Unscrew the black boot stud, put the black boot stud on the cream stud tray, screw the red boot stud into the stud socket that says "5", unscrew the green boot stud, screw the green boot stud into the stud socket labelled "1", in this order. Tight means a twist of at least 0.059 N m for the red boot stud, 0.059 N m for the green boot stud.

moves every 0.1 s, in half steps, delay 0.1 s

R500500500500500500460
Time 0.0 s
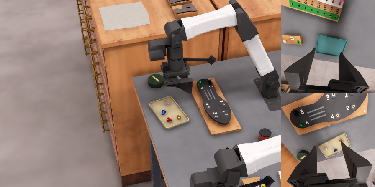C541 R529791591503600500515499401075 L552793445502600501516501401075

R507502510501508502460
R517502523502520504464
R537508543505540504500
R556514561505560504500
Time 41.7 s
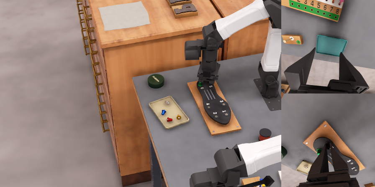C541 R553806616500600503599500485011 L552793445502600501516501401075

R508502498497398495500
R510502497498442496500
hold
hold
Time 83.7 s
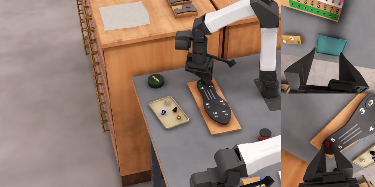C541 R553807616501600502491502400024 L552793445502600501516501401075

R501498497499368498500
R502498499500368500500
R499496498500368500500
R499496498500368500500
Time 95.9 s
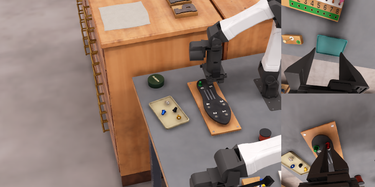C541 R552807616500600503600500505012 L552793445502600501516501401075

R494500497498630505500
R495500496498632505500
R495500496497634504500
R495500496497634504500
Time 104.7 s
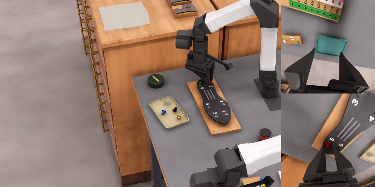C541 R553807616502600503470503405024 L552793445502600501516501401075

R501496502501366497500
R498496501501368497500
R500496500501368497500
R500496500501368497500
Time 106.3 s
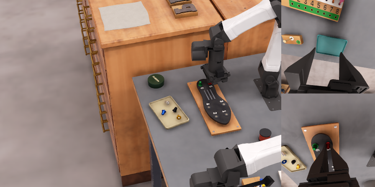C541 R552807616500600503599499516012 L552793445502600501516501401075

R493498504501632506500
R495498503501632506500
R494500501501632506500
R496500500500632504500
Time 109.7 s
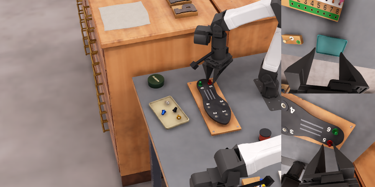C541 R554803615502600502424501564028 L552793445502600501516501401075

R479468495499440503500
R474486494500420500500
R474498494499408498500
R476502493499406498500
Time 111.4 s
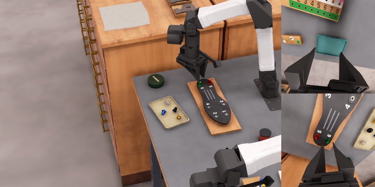C541 R543800612502600502436502423028 L552793445502600501516501401075

R506534506
R505540504
R504540503
R503534505
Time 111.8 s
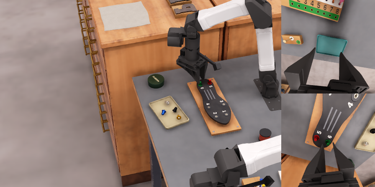C541 R543805613501600503436503423028 L552793445502600501516501401075

R503526505
R502520504
hold
hold
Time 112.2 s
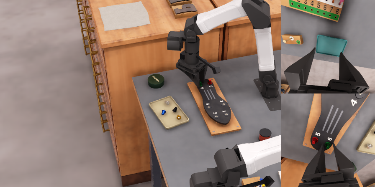C541 R543808613501600503436503423028 L552793445502600501516501401075

hold
R505510502501500497472
hold
hold
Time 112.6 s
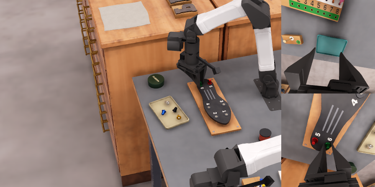C541 R543808614501600503436504423016 L552793445502600501516501401075

hold
R501504502500480496500
R499500498500442496500
R497496499499410494500
R496494500500394496500
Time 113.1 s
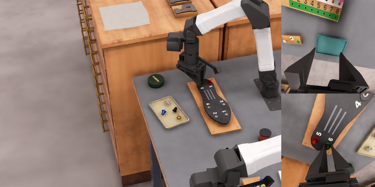C541 R544808613502600503447504416016 L552793445502600501516501401075

R496494500498394496500
R498492501499392498500
R498490501500392500500
R497490499500392500500
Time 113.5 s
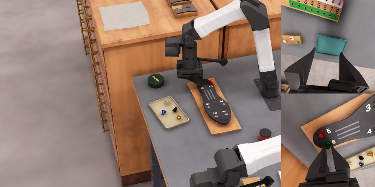C541 R543808614502600504512503401016 L552793445502600501516501401075

R499490498500392500500
R499490498500394500500
R499490498500394500500
R499490498502392499500
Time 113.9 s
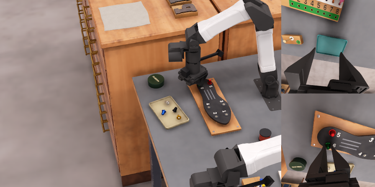C541 R543808614501600504573502431016 L552793445502600501516501401075

R501492497502394499500
R501492497501394497500
R502492499501396497500
R502492504501398497500
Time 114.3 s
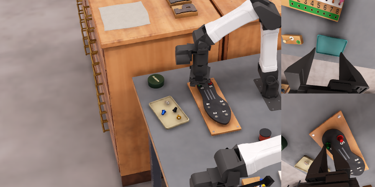C541 R542808613501600504600499503016 L552793445502600501516501401075

R503492505502418499500
R504492503500454500500
R504492503501482502500
hold
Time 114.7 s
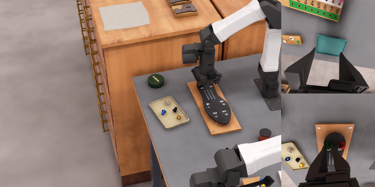C541 R542808614500600504589498546016 L552793445502600501516501401075

hold
R504492503501500502510
R504492503501500502509
hold
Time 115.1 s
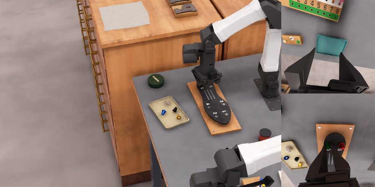C541 R542808613500600504589498546025 L552793445502600501516501401075

hold
R502492499500524500500
R503494494498568501500
R499496494498606501500
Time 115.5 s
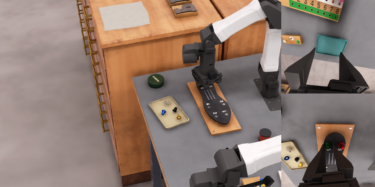C541 R543807613501600503593498537025 L552793445502600501516501401075

R498500496500626500500
R498502501500630500500
R500502500501632502500
R501502502501632502500
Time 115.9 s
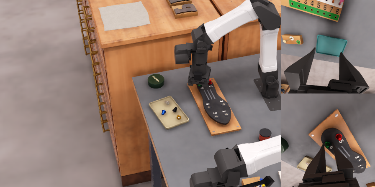C541 R543807613502600503591500459025 L552793445502600501516501401075

R499502503501634502500
R498500501501632502500
R497500499501632502500
R499500498502632504500
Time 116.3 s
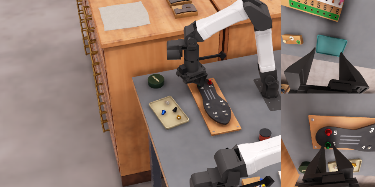C541 R543807614502600503527502404025 L552793445502600501516501401075

R501500497500632504500
R501500497501630506500
R502500499501632506500
R504496498500632504500
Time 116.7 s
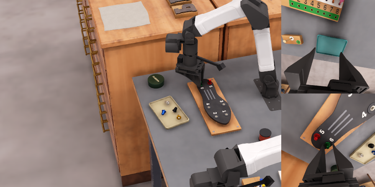C541 R543807613501600503453503412025 L552793445502600501516501401075

R502496499501634506500
R499496498501632506500
R499498498501630506500
R499498498500630504500
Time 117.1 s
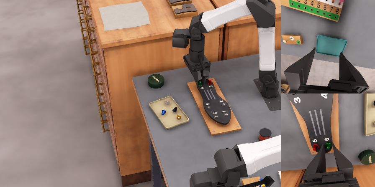C541 R544807613501600503401502488025 L552793445502600501516501401075

R500498496500630504500
R499498494500604504475
R501498497500558504500
hold
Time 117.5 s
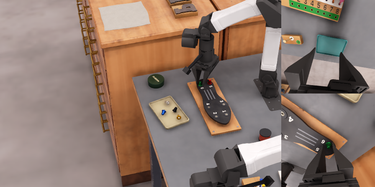C541 R543807612501600503417500555023 L552793445502600501516501401075

hold
R503500496499476498500
R500500500498432496500
R500500500497392495500
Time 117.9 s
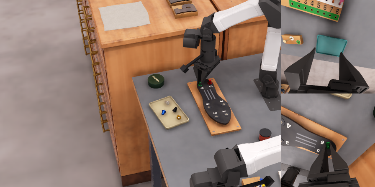C541 R543807613500600503416498555011 L552793445502600501516501401075

R500500496496372493500
R501500493494366494500
R500500496494366494500
R498500496495368496500
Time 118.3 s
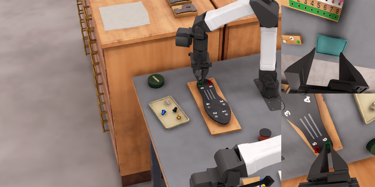C541 R543807613502600503401502486011 L552793445502600501516501401075

R498500496495370496500
R496500497495370496500
R496500497495366496500
R495500496496368497500
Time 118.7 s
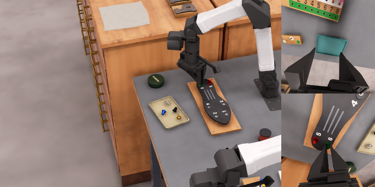C541 R544807613502600502446503416011 L552793445502600501516501401075

R495498496497370499500
R495498496497370499500
R495498496497368499500
R496498493498366501500
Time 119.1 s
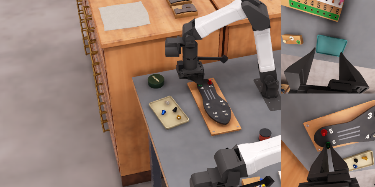C541 R543807613502600503528502404011 L552793445502600501516501401075

R496498493498368501500
R496498493497368499500
R498498492497366499500
R499500494497368499500
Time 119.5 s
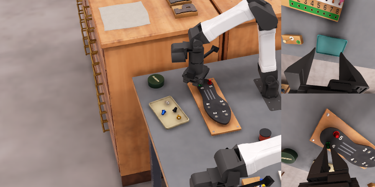C541 R543807614501600503591501459011 L552793445502600501516501401075

R501500497499370498500
R502500499499396498500
R503502496497442499500
hold
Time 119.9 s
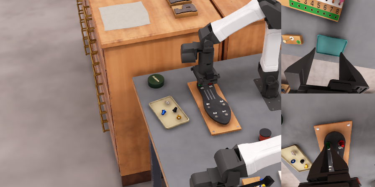C541 R542807614500600503591499542011 L552793445502600501516501401075

hold
R504500498498500501513
hold
hold
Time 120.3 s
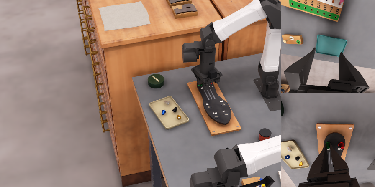C541 R542807614500600503589499546020 L552793445502600501516501401075

hold
R503502496498506501500
R502502495497544499500
R501502493499590498500
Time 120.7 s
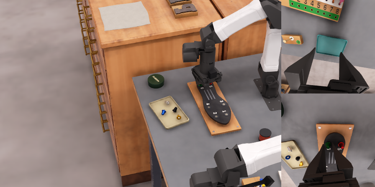C541 R543807614500600503590499543024 L552793445502600501516501401075

R497500495500618500500
R496500500501630502500
R498500501502634504500
R497502499502634504500
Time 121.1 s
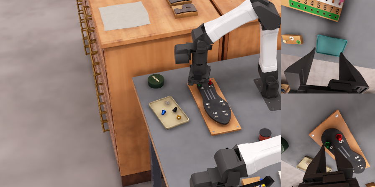C541 R543807614502600503591500458024 L552793445502600501516501401075

R499502498501632502500
R500502500501630502500
R498502501501632502500
R500502500501632502500
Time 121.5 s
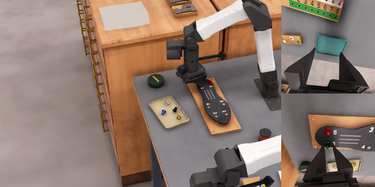C541 R543807614502600503527502404024 L552793445502600501516501401075

R500500500500632504500
R502498499501632506500
R502498499501632506500
R502496499501630506500
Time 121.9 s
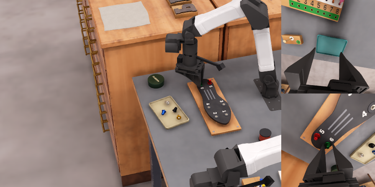C541 R543808614502600503445503417024 L552793445502600501516501401075

R501496497501634506500
R499496498501634506500
R499498498501632506500
R499498498501630506500
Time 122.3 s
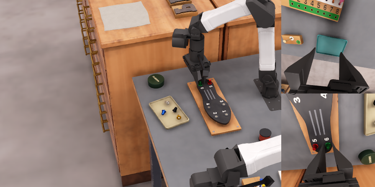C541 R543807613502600503402502478024 L552793445502600501516501401075

R498498496501630506500
R499498494500620504476
R498498496500580504500
R500498496499538503500
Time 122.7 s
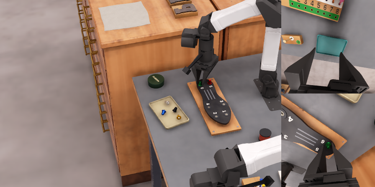C541 R543807613501600503417500555013 L552793445502600501516501401075

R501498497499510503500
R501498497499494503500
R500498500497454499500
R501498502496410497500
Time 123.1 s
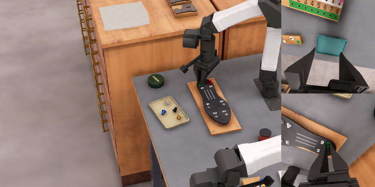C541 R543807613501600503416499555011 L552793445502600501516501401075

R501498497497380495500
R502498495496368493500
R500498496494368494500
R500500496495366496500
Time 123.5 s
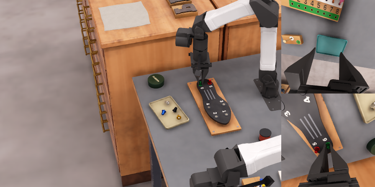C541 R544807613502600503403503477011 L552793445502600501516501401075

R498500496495366496500
R496498497495368496500
R496498497495368496500
R494498497495368496500
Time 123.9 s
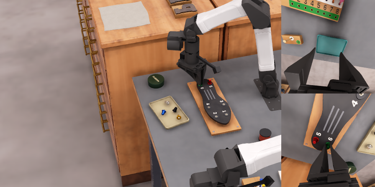C541 R544807613502600503446504416011 L552793445502600501516501401075

R495498496496368497500
R495496496497370499500
R495496496497368499500
R496496493496366500500
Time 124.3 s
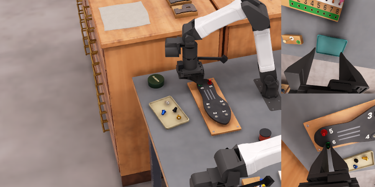C541 R543807614502600504538503408011 L552793445502600501516501401075

R496498493496366500500
R498498492497368499500
R498500492497370499500
R499500494497368499500
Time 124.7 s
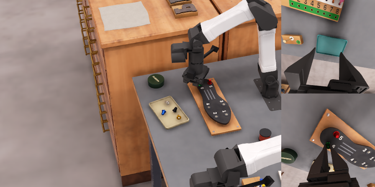C541 R543807614501600504592501460011 L552793445502600501516501401075

R501500497497370499500
R503500501496378497500
R504500498499418498500
hold
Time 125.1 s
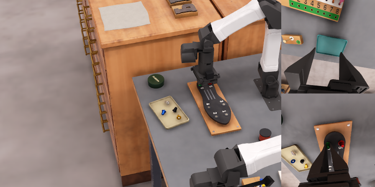C541 R542807614500600503592499539011 L552793445502600501516501401075

hold
R504500500497498499500
hold
hold
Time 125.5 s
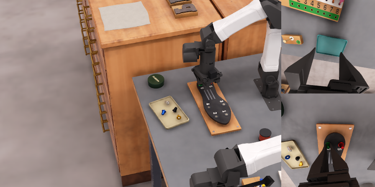C541 R542807614500600503589498546011 L552793445502600501516501401075

R504500500498500501513
hold
hold
hold
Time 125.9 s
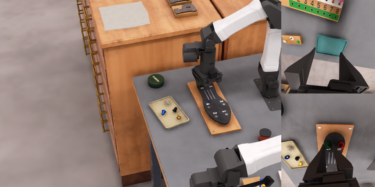C541 R542807614500600504589498546024 L552793445502600501516501401075

R504498498498506501500
R503498496497544499500
R502498495499590498500
R497498499500620500500
R496500500501632502500
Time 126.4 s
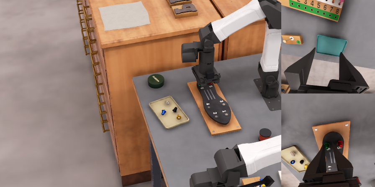C541 R543807614501600503598498521024 L552793445502600501516501401075

R498502501502632504500
R498502501502630504500
R500502500501632502500
R497500499501634502500
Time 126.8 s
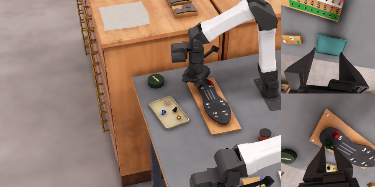C541 R543807614502600503580501440024 L552793445502600501516501401075

R497502499501632502500
R498502496502632504500
R501502497500634504500
R501500497501632506500
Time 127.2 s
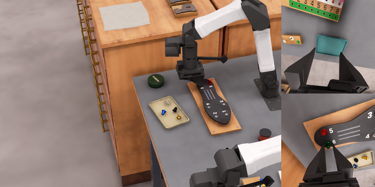C541 R543807614502600503506503400024 L552793445502600501516501401075

R500500500501630506500
R501498497501632506500
R500496500501632506500
R499496498501632506500
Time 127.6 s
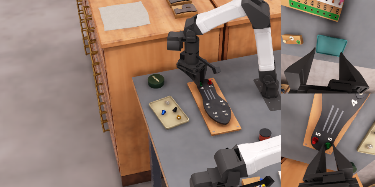C541 R543807613502600503421503439024 L552793445502600501516501401075

R499496498501632506500
R499498498501632506500
R498498496501632506500
R500500496501622506475
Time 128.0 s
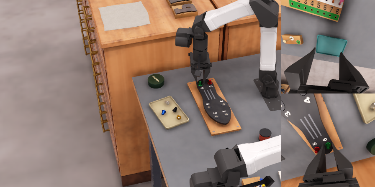C541 R543807613501600503402501521024 L552793445502600501516501401075

R501498497500580504500
hold
hold
R501498497498494501500
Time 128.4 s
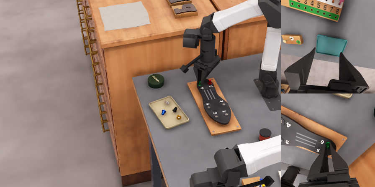C541 R543807613501600503421499562012 L552793445502600501516501401075

R500498500497456499500
R499500503498412496500
R499500498497380495500
R499500494494368494500
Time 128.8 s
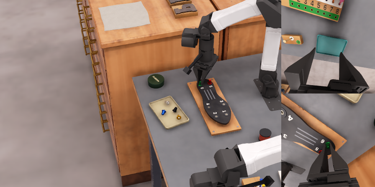C541 R543807613501600503405500530012 L552793445502600501516501401075

R500500496494366494500
R500498496495366496500
R500498496495368496500
R498498496495370496500
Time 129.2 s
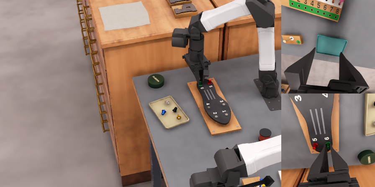C541 R544807613502600503416503446012 L552793445502600501516501401075

R497498495495368496500
R495498496495368496500
R497498495496368497500
R497498495497370499500
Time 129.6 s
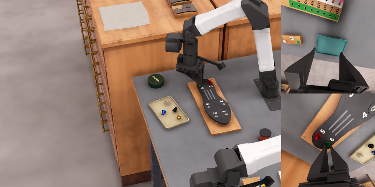C541 R543807613502600503476503403012 L552793445502600501516501401075

R497498495497368499500
R497498495497368499500
R496498493497368499500
R496498493497368499500
